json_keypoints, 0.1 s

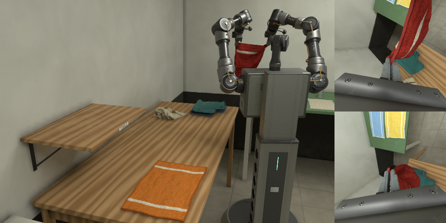R 610 -99 571, 64 0 -76, -76 0 -64, 4. L 609 141 571, 64 0 -77, -77 0 -64, 4. Base. Camera -1689 515 765, 95 7 -31, 7 -100 -2
{"right": {"points": [532.9, -98.5, 662.5, 619.4, -98.5, 578.5, 600.9, -98.5, 562.9]}, "left": {"points": [532.0, 141.0, 663.3, 600.2, 141.1, 563.8, 618.2, 141.0, 579.0]}, "base": [0.0, 0.0, 0.000]}

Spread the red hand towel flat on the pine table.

{"right": {"points": [534.1, -99.4, 662.0, 619.8, -99.0, 577.2, 602.6, -99.1, 562.8]}, "left": {"points": [533.0, 140.6, 662.9, 601.2, 140.9, 563.5, 619.2, 140.8, 578.6]}, "base": [-58.6, -2.0, 0.074]}
